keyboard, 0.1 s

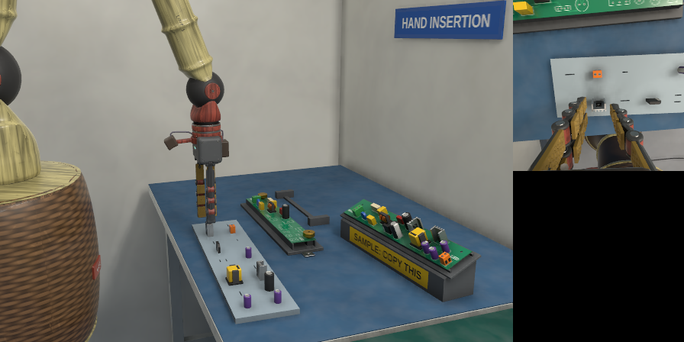R -116 398 1165, -1 100 -1, 27 0 -96, 36. Base. Camera 466, 0 25 97, 100 2 0

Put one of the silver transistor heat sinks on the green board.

> f4
